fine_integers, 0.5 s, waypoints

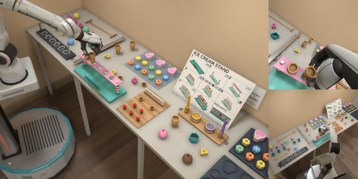R 556 -133 199, 0 3 -100, 97 26 1, 37, tips 21 35 177, 34 95 178, 9 92 178, -15 60 80, -31 59 72. Base. Camera 219 -1466 1204, 31 64 -70, 90 -43 0
55575,-13256,19868,-19060,-24809,-379,3678,2132,3542,17674,3356,9457,17828,855,9242,17793,-1454,5992,7981,-3122,5916,7247,0,0,0

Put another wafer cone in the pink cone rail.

55777,-13151,15983,-19062,-24792,-373,2227,2240,4878,17393,3257,8681,17650,840,8727,17611,-1439,5972,7958,-3020,5824,7309,-4,-13,0
